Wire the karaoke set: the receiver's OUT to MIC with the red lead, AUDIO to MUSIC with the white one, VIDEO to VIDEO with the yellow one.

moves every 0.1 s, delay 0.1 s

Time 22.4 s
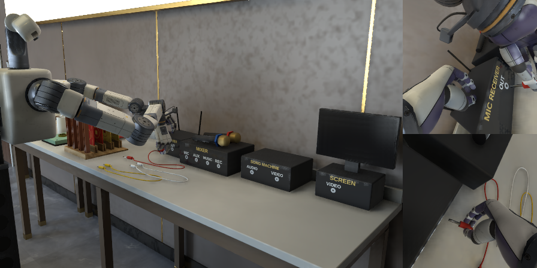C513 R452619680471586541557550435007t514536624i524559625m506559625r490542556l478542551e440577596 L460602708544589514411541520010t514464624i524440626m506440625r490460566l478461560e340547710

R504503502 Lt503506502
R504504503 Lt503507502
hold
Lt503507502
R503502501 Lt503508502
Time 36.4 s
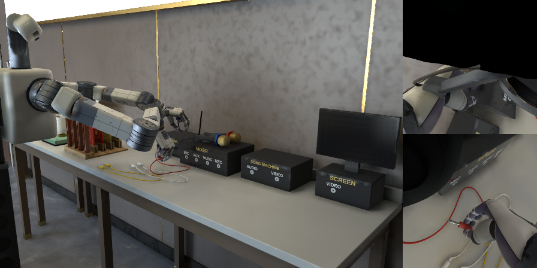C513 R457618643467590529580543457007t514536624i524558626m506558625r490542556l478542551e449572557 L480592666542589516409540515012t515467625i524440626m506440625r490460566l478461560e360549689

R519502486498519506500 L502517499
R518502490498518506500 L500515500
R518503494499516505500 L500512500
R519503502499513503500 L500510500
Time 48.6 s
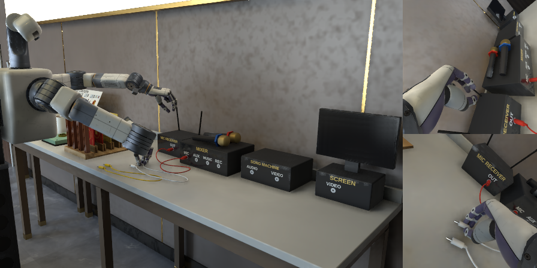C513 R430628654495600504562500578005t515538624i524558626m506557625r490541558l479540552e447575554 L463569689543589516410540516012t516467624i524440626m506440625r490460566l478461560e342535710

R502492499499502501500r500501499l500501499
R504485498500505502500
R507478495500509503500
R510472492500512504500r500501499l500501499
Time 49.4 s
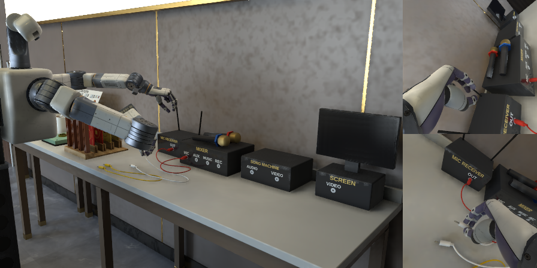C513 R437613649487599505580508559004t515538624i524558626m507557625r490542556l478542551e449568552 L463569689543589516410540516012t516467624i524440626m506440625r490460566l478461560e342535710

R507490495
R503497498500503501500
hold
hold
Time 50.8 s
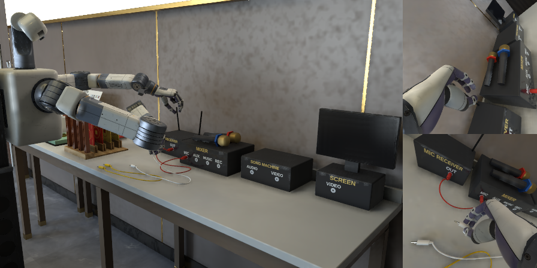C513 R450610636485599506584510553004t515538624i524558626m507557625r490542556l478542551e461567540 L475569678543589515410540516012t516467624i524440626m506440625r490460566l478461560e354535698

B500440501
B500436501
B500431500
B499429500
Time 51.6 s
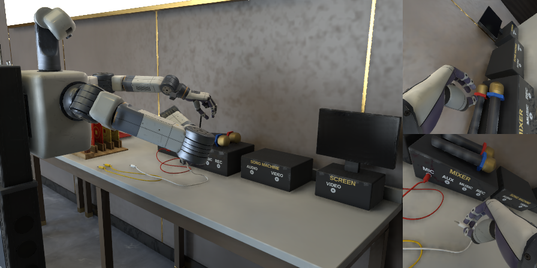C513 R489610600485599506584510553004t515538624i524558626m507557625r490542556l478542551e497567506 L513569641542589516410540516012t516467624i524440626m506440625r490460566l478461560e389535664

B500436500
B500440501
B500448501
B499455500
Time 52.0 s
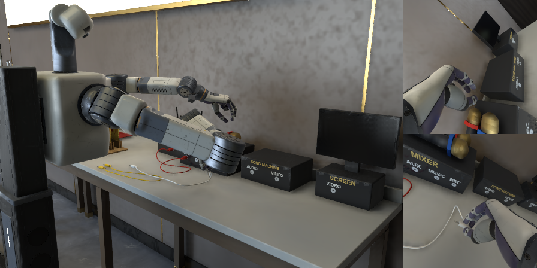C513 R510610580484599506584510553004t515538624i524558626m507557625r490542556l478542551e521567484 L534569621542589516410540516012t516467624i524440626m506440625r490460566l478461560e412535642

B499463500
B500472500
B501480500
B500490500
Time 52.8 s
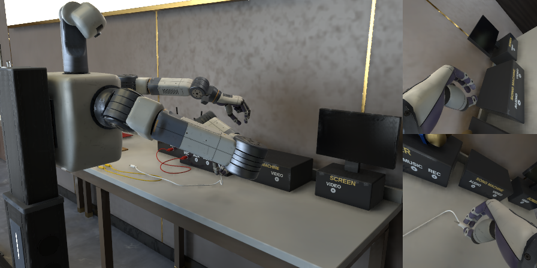C513 R518610571485599506584510553004t515538624i524558626m507557625r490542556l478542551e530567474 L543569612543589516410540516012t516467624i524440626m506440625r490460566l478461560e422535632

hold
hold
hold
hold
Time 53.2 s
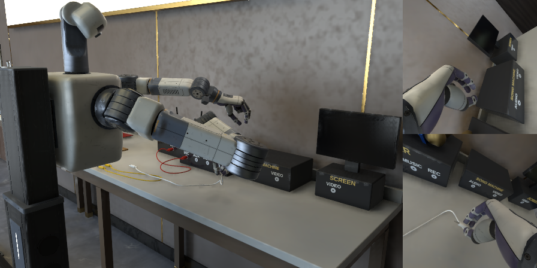C513 R519610571485599506584510553004t515538624i524558626m507557625r490542556l478542551e530567474 L543569612543589516410540516012t516467624i524440626m506440625r490460566l478461560e422535632

hold
hold
hold
hold
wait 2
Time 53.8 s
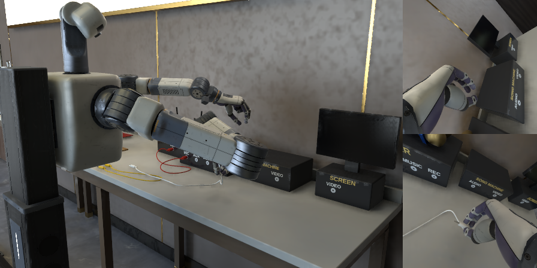C513 R519610571485599506584510553004t515538624i524558626m507557625r490542556l478542551e530567474 L543569612543589516410540516012t516467624i524440626m506440625r490460566l478461560e422535632

hold
hold
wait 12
R504502503500507502500 L502504501
R508503505500514505500 L504510502
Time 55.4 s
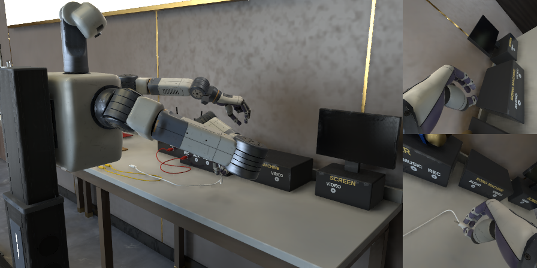C513 R519610571484598507586511551004t515538624i524558626m507557625r490542556l478542551e530568475 L544570612543589516410540516012t516467624i524440626m506440625r490460566l478461560e422535632

R511505507500518507500 L506516503
R511505507499519507500 L508519504
R510505507499518506500 L509520504
R510504506499518506500 L508521504
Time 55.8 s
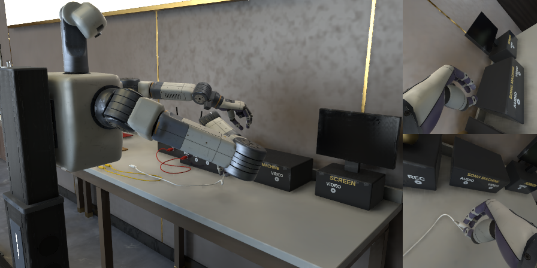C513 R523612574477597511594520527004t515538624i524558626m507557625r490542556l478542551e530571481 L547577613542589516410540516012t516467624i524440626m506440625r490460566l478461560e424540630

R511505506500519506500 L508521504
R511505506500519506500 L509521504
R511505507499518506500 L509521504
R510505507499518506500 L508521504
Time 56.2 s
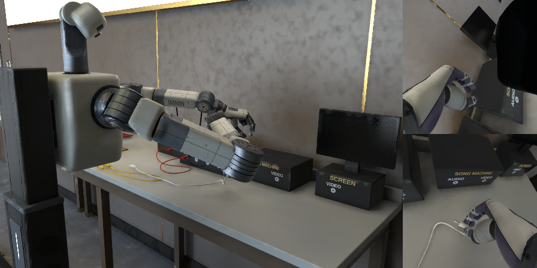C513 R528614577472594517596528502004t515538624i524558626m507557625r490542556l478542551e529573486 L550586615542589516410540516012t516467624i524440626m506440625r490460566l478461560e427545627

R510504507500519506500e499502513 L507520504
R510505506500519506500 L507519502
R510504506500518506500 L505517502
R510504506499518506500 L503516501500501500500e505505495
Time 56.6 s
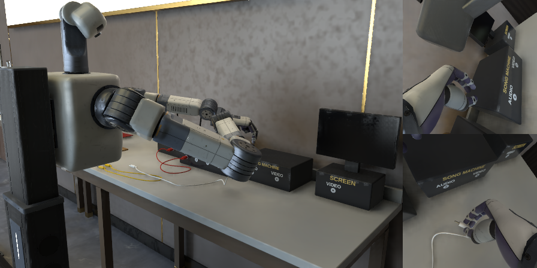C513 R532616580469592525590537476004t515538624i524558626m507557625r490542556l478542551e528575491 L553594616542589516410540516012t516467624i524440626m506440625r490460566l478461560e430549624

R509504506499518506500 L501514501
R508504506500519506500 L500513501
R508504506500519506500 L500513501
R509503506500518506500 L500511500
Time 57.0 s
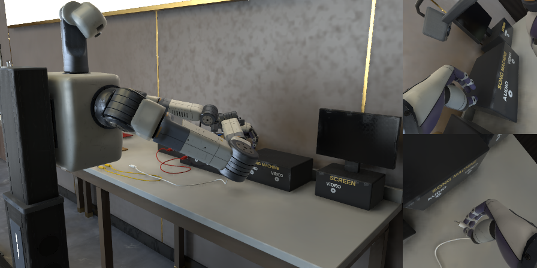C513 R535617582469589533577544454004t515538624i524558626m507557625r490542556l478542551e527577496 L553599616543589515410540517012t516467624i524440626m506440625r490460566l478461560e431552623

R510504508500515506500 L500509499
R513504510500512504500 L500507500
R515504513499509503500 L500505500
R516503515500507502500 L500506500
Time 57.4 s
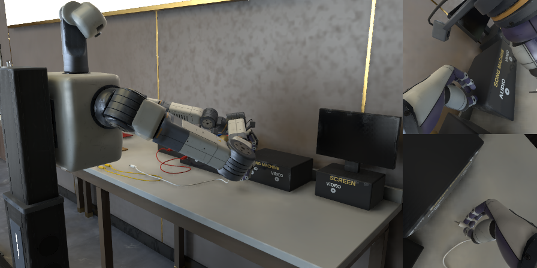C513 R540619586469587538564549441004t515538624i524558626m507557625r490542556l478542551e525577503 L553602616543589515410540517011t515466624i524440626m506440625r490460566l478461560e431553623

R516503517500506502500 L501508500t500501500
R515503515500505501500 L501510501
R511502510
R506502504500501500500 Lt501503501
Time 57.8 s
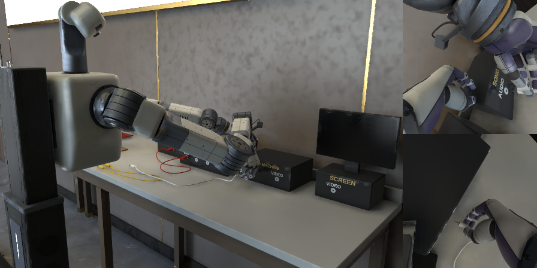C513 R545619592470587540559550437004t515538624i524558626m507557625r490542556l478542551e524576510 L552602616543589515410541517009t514464623i524440626m506440625r490460566l478461560e431554622

Lt501504502
hold
Lt501505502
Lt502505502
Lt502506502
R503503502
R503504502 Lt502507502
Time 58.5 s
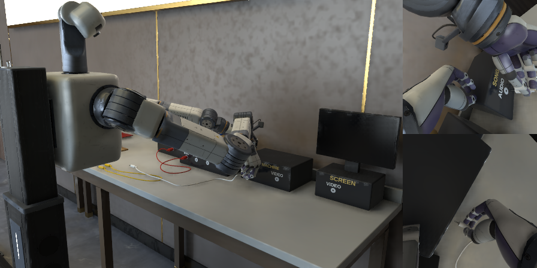C513 R546619592470587540559550436004t515538624i524558626m507557625r490542556l478542551e524576510 L553602616543589515410541517010t514464624i524440626m506440625r490460566l478461560e431554622

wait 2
Lt503508502
hold
R502501501500500501500 Lt503508501
R503501503499501502500 L502510501t503509501
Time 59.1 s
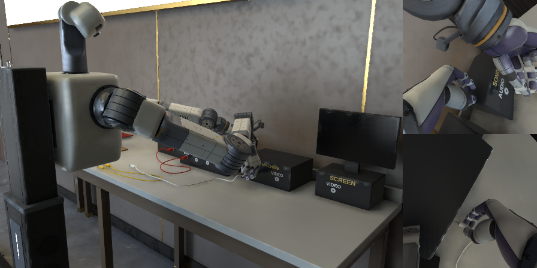C513 R546620592470587540559550436004t515538624i524558626m507557625r490542556l478542551e524576510 L553602616543589515410541517010t515465624i524440626m506440625r490460566l478461560e431554622

R505501504498501502500
R505500505498502502500 Lt503509502
R506500504498501502500
R505501505499501501500
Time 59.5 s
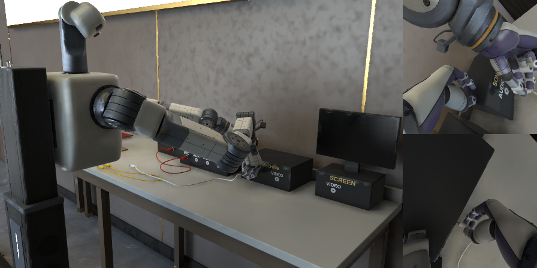C513 R547620594468587539556550434004t515538624i524558626m507557625r490542556l478542551e524574513 L553602616543589515410541517011t515466623i524440626m506440625r490460566l478461560e431554622

R506502505 Lt503509503
R506501506
R507501507 Lt503510503
R506501508
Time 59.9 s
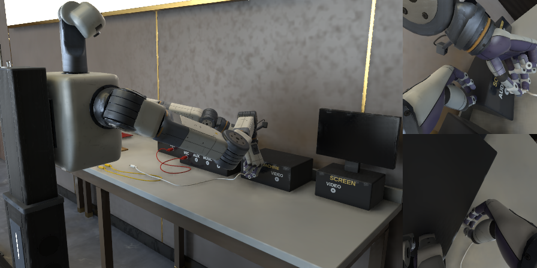C513 R549620595469587538556550434004t514538624i524558626m506557625r490542556l478542551e523573516 L553602616543589515410541517011t515466624i524440626m506440625r490460566l478461560e431554622

R506501509
R506501509 Lt504510502
R507500510
R508500511
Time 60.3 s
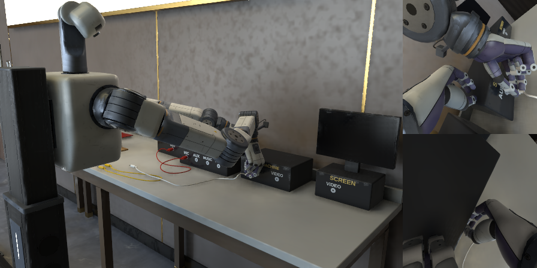C513 R550620597468587538556549433004t513538624i524558626m506557625r490542556l478542551e523572519 L553602616543589516410541517011t514466624i524440626m506440625r490460566l478461560e431554622

R508501512 Lt505511502
R506501509
hold
R505501508
hold
R505501508
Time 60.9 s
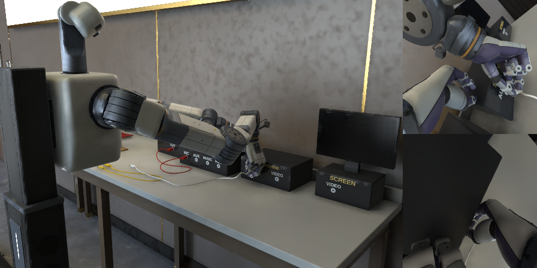C513 R551619598468587538556549433004t512539623i524558626m506558625r490542556l478542551e522572521 L553602616543589516410541517011t514466624i524440626m506440625r490460566l478461560e431554622

R504501506 Lt506512502
R503501503e503498496
R501502501
R500502499 Lt506512502
R500502499
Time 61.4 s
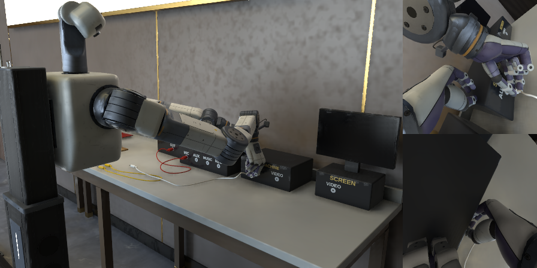C513 R551619598469587539556550434004t513538624i524558626m506558625r490542556l478542551e523572518 L553602616543589515410541517011t515466624i524440626m506440625r490460566l478461560e431554622

Rt502513496m500494498r500501500
Rt501510497i499493497m500496498 Lt505512502
hold
Ri499493498
Rt501506498i499496499m499497499 L501508500t505513502
R502501500t500501500i499499500m500499500 L501502500
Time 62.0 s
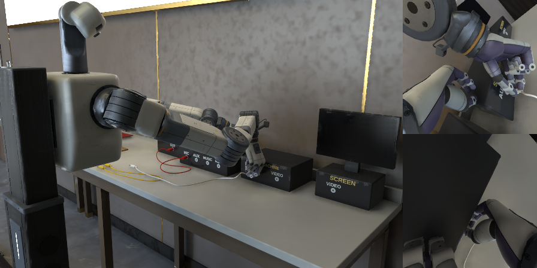C513 R551619597469587539556550434005t514538624i525558626m507558625r490543556l478542551e523572518 L553602616543589515410541517012t515467624i524440626m506440625r490460566l478461560e431554622

R503498498t500498500i500502500m500502500 L500493500
R504491494t500497500i500504500m501504500 L497482501t504511503
R500483490500496499500t501494500i500507500m500507500r500499501l500499501 L494472502500499499500
R491476486501488496500t501494500r500500503 L492465502t497493500e490480513
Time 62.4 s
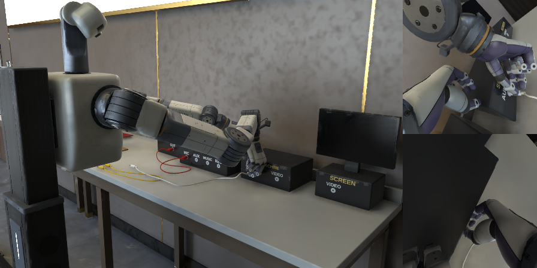C513 R552616595468587538557550435012t514534624i524562626m507561625r490543556l478542551e525571515 L552596617543589516410541516024t520479626i524440626m506440625r490460566l478461560e429550625

R482475484501480493500r500498506l501498505 L491464501501500499500t496489498
R474478485501475492500i500501500r500499504l500499503 L492463502t496489498
R469483488500473491500r500497504l501498506 L492463502501500499500
R465489493500472491500r500498504e505497481 L492463503501500499500
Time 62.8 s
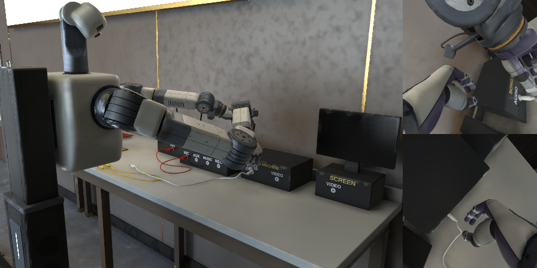C513 R544608589467590530577544454020t514530624i524565626m507565625r490541561l478540555e527571507 L549582617544588517411541516013t516468625i524440626m506440625r490460566l478461560e426544628

R462495498501472491500l501499504e503499487 L491464501501500499500
R459500502501472491500e501501492 L490464498
R457503503501472491500r500501501e500503495 L489465495501500499500
R457503503501473491500r500501501 L488466492502500498500
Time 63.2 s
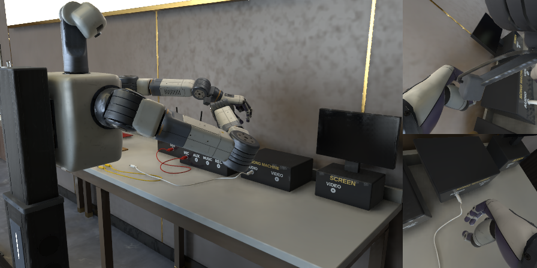C513 R526606588471594518595530493020t514530624i524565626m507565625r490539565l479539559e529571501 L545566617545587518411543517012t515467625i524440626m506440625r490460566l478461560e421534632

R456503503501472491500 L487467488502500498500
R457503503501472492500 L486469485502500498500e492480504
R456503503501472492500 L486470483503500498500e492481503
R457502503501473491500 L485471482503500498500e492484503
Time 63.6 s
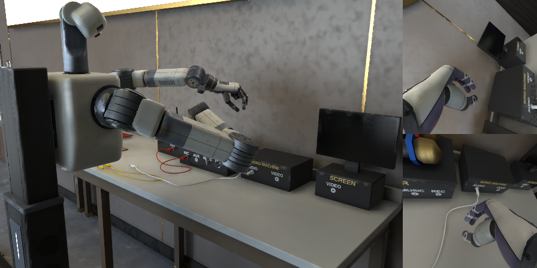C513 R508608589478597509593518531020t514530624i524565626m507565625r490540566l479539559e528572502 L539553612548585521413545518012t515467625i524440626m506440625r490460566l478461560e417527634

R456502503501473491500 L485471481502500498500e493486502
R457502503501473491500 L485471481502500498500e494485501
R458503502501474491500 L486475482502500498500e495485500
R460503502501475492500 L489478485502500498500
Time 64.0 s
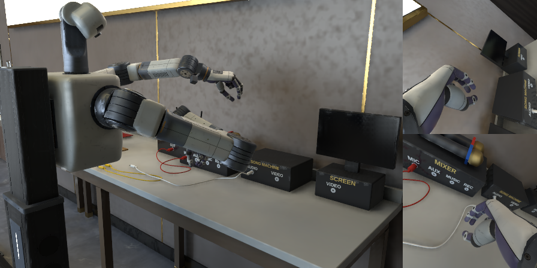C513 R491609590489599504576506564020t514530624i524565626m507565625r490540566l479539559e527572506 L533541604551583524414547520012t515467625i524440626m506440625r490460566l478461560e415521635

R467503501501479494500 L493485490
R482502501501488497500 L497493496
L499499499500500500500
R501500500500500500500
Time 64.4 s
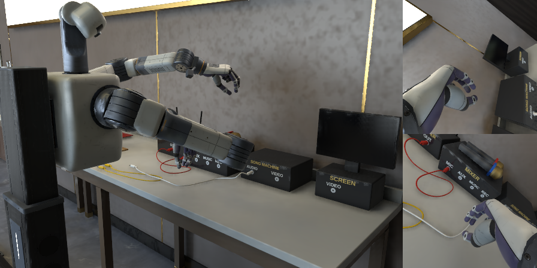C513 R482609590495600503563501578020t514530624i524565626m507565625r490540566l479539559e526573509 L531537601552582525415548520012t515467625i524440626m506440625r490460566l478461560e414519635

hold
hold
B500505500
B500514500
B500527500
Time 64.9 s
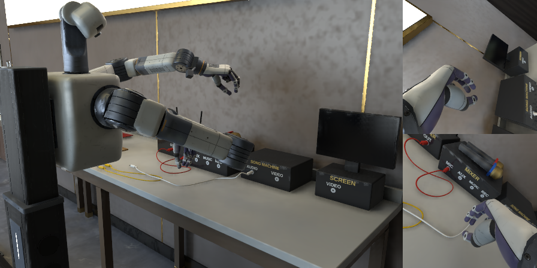C513 R482609590495600503563501578020t514530624i524565626m507565625r490540566l479539559e526573509 L531537602552582525415548520012t515467625i524440626m506440625r490460566l478461560e413519635

B501538500
B501549500
B500557500
B500563500
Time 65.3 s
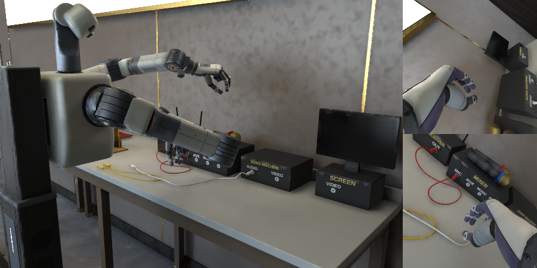C513 R470609603495600503563501578020t514530624i524565626m507565625r490540566l479539559e511573523 L519537614552582525414548520012t515467625i524440626m506440625r490460566l478461560e398519650

B500566500
L500500500 B500567500
B501566500
B501563500
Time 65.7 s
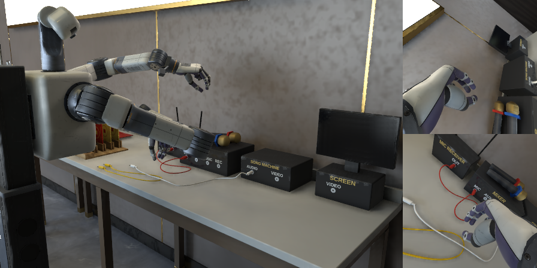C513 R449609622495600503563501578020t514530624i524565626m507565625r490540566l479539559e491573543 L498537633552582525415548520012t515467625i524440626m506440625r490460566l478461560e378519669

B500557500
B500549500
B500540500
B500528500
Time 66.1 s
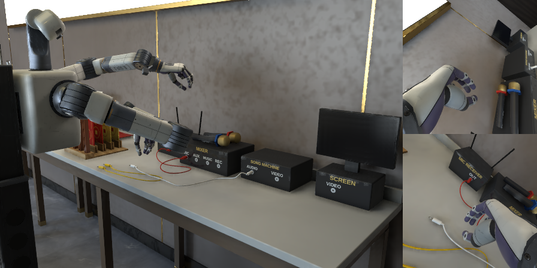C513 R432609638495600503563501578020t514530624i524565626m507565625r490540566l479539559e475573558 L481537650552582525415548520012t515467625i524440626m506440625r490460566l478461560e363519684

B500517500
hold
hold
hold
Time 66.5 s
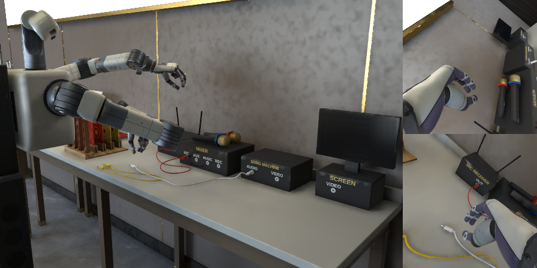C513 R428609643495600503563501578020t514530624i524565626m507565625r490540566l479539559e472573561 L477537654552582525415548520012t515467625i524440626m506440625r490460566l478461560e360519687

hold
hold
R495511504 B500500500
R492523506500499500500
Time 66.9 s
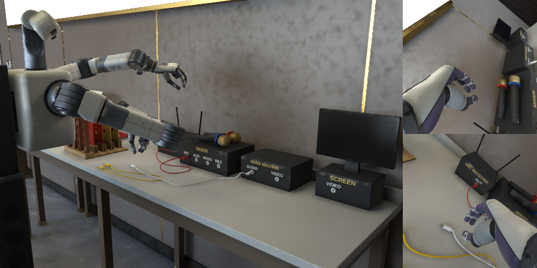C513 R428609642495600503563501578020t514530624i524565626m507565625r490540566l479539559e472574561 L477537653552582525415548520012t515467625i524440626m506440625r490460566l478461560e360519687

R490532507
R490533507500498500500
R492530505
R496524503e495509499
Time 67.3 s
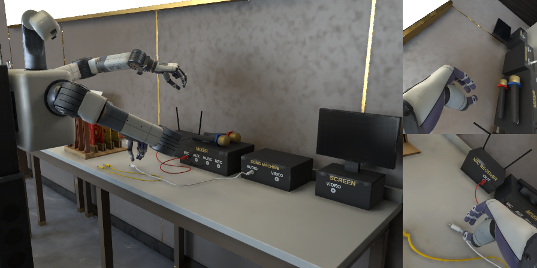C513 R425622645495600503561501579020t514530624i524565626m507565625r490540566l479539559e468580562 L478537653552582525415548520012t515467625i524440626m506440625r490460566l478461560e360519687

R499518500e498505498
R500513499
hold
R500504499
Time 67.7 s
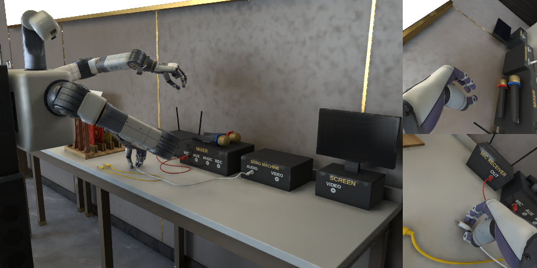C513 R424628646495600503561500579019t514529624i524564626m507564625r490540566l479539559e467582562 L478537653552582525415548520012t515467625i524440626m506440625r490460566l478461560e360519687

hold
Rt501500500
Rm500501501
Rt501504500i500494500m500497501
hold
Ri500494500m500496501
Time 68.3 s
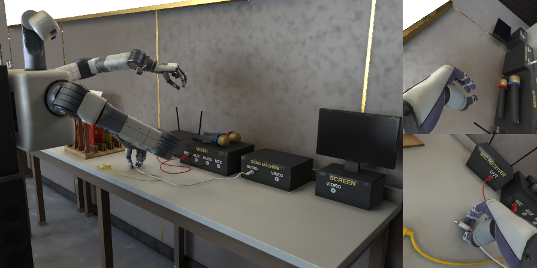C513 R424628646495600504561500579018t515530624i524564626m507564625r490540566l479539559e467582561 L478537653552582525415548520012t515467625i524440626m506440625r490460566l478461560e360519687

Rt500504500i500493499m500495500
Ri500494499
R499505498t500501500i500495500m500495500
Rt500498500i499500500m500496501
